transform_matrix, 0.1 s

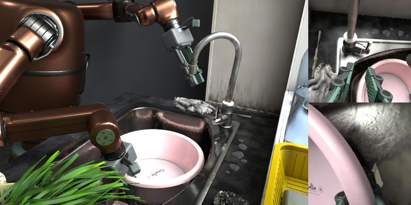R 299 -606 50, 30 8 -95, -72 -64 -28, 6. L 565 -435 342, 28 -49 -83, -86 -51 1, 26. Camera 156 -1244 646, 28 87 -40, 95 -30 1
right matrix: 0.628 -0.718 0.299 0.299 -0.767 -0.636 0.082 -0.606 0.131 -0.281 -0.951 0.050; gripper: 0.006
left matrix: 0.423 -0.862 0.278 0.565 -0.712 -0.506 -0.487 -0.435 0.561 0.008 -0.828 0.342; gripper: 0.026

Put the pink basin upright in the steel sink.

right matrix: 0.626 -0.712 0.320 0.298 -0.769 -0.631 0.101 -0.605 0.130 -0.309 -0.942 0.042; gripper: 0.000
left matrix: 0.433 -0.859 0.272 0.564 -0.719 -0.512 -0.470 -0.432 0.543 0.008 -0.840 0.344
